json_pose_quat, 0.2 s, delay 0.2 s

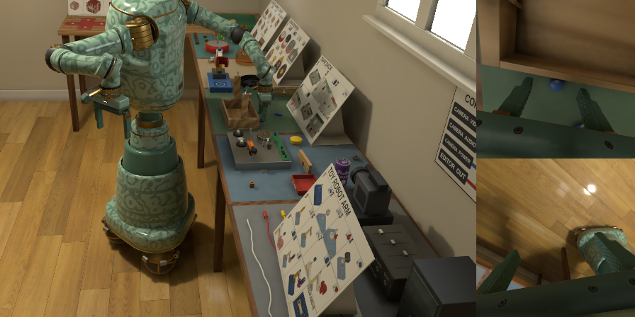R 127 -638 248, 1 1 -100, -94 35 0, 110. L 511 100 34, 0 1 -100, -34 94 1, 66. Base. Camera 772 -1969 982, -15 86 -50, 98 20 6
{"right": {"position": [0.127, -0.638, 0.248], "rotation": [0.004, -0.571, 0.821, 0.001], "gripper": 0.110}, "left": {"position": [0.511, 0.100, 0.034], "rotation": [0.001, 0.172, -0.985, -0.006], "gripper": 0.066}, "base": [0.000, 0.000, 0.000]}

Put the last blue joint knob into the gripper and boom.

{"left": {"position": [0.511, 0.100, 0.014], "rotation": [0.000, 0.173, -0.985, -0.005], "gripper": 0.046}}
